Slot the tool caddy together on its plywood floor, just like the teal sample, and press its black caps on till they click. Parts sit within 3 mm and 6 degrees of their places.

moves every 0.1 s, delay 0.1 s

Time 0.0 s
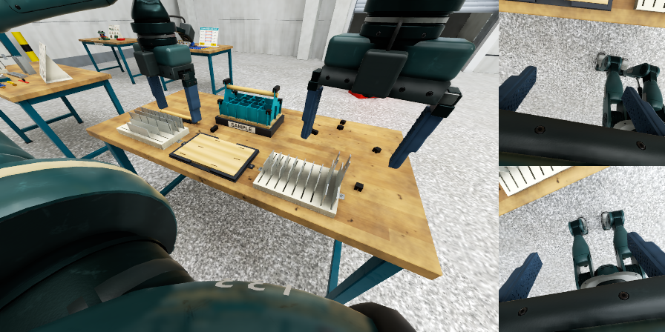C541 R536538303500600500581499441110e588494250 L460544346500600499581499442110e399504305 E536541

hold
R500497500 L500497500
R500490500e500491500 L500490500e500491500
R500482500e500482500 L500482500e500482500
R500477500e500478500 L500477500e500477500
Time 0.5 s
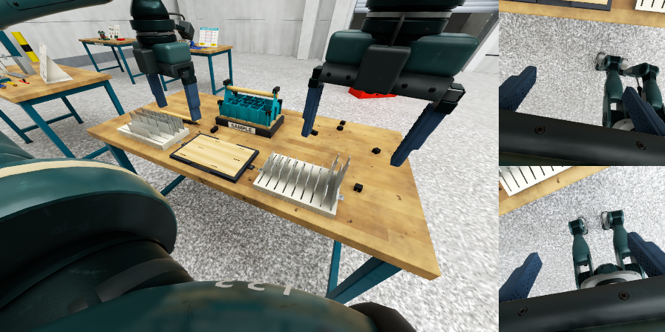C541 R536537303500600499581499441110e587494249 L460543346500600499581499442110e399503305 E536541

R500476500e499478500 L500476500e501477499
R500478500e499479500 L500478500e500479500
R500484500e501481500 L500484500e499482501
R500493500e502488501 L500493500e498489501
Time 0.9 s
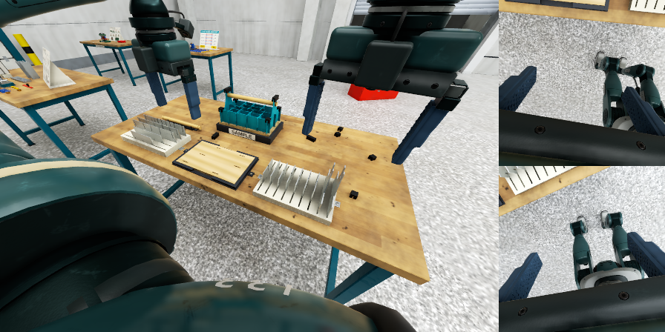C541 R536537303500600499581499441110e587495249 L460543346500600499581499442110e399504305 E536541

R500499500 L500499500
hold
hold
hold
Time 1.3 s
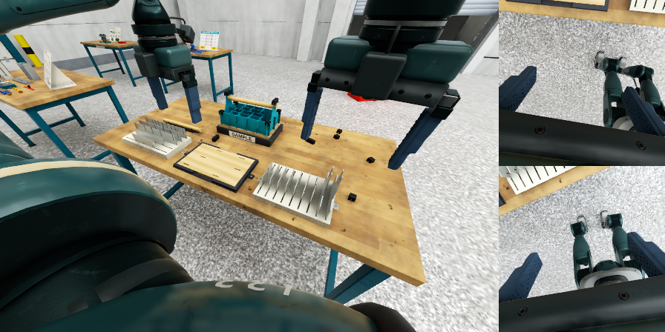C541 R536539303500600499581499441110e588494250 L460544346500600499581499442110e399504305 E536541

hold
B500501500
B501504501
B503507501
B504510502
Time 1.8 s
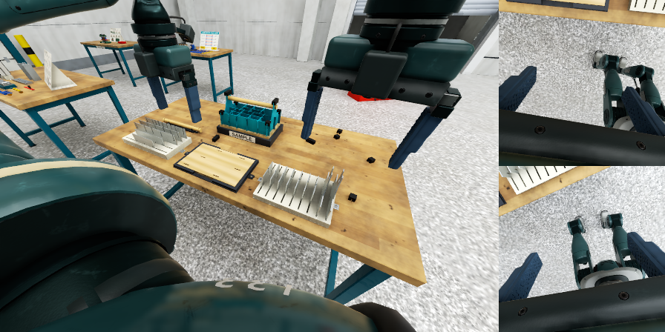C541 R536538303500600500581500441110e588494250 L460544346500600499581499442110e399504305 E536541

B504513503
B505517503
B506519503
B507521504
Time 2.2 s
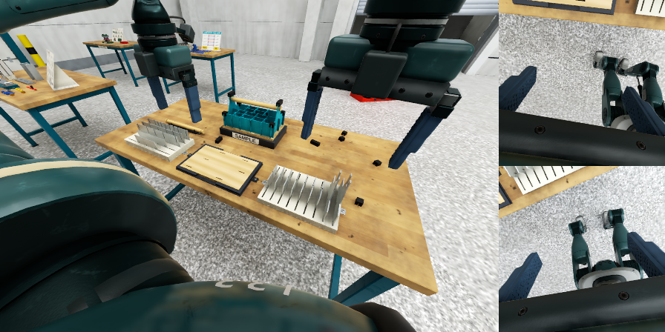C541 R536538303500600500581499441110e588494250 L460544346500600500581499442110e399504305 E536541

B508524505
B508527505
B509529505
B510530505
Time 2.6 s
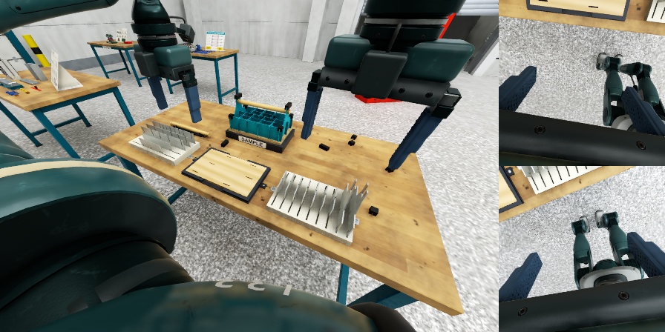C541 R536538303500600500581499441110e588494250 L460544346500600499581499442110e399504305 E536541

B510532506
B510534507
B511536507
B512537507
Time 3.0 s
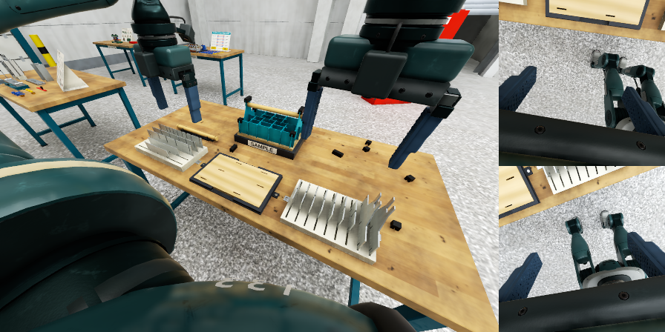C541 R536538303500600500581499441110e586494251 L460544346500600499581499442110e397504306 E536541

B512538507
B512538507
B513539507
B513539507
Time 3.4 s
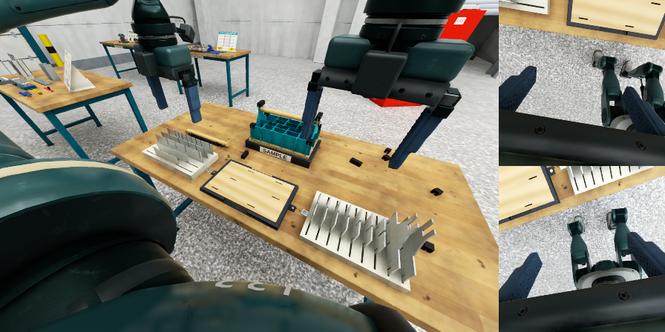C541 R536538303500600499581499441110e586494252 L460544346500600499581499442110e397504306 E536541

B512539507
B512539507
B512539507
B512538507
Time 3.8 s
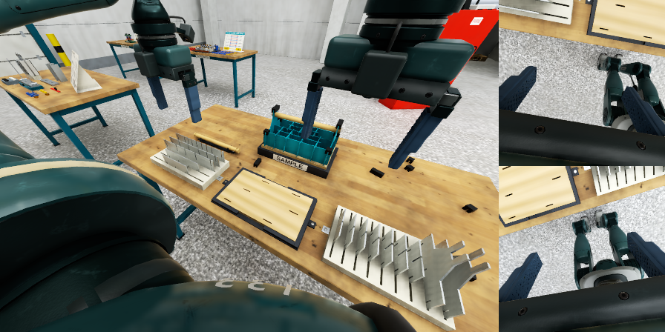C541 R536538303500600499581499441110e588494250 L460544346500600499581499442110e399504305 E536541

B512537507
B512536507
B511535507
B510533506
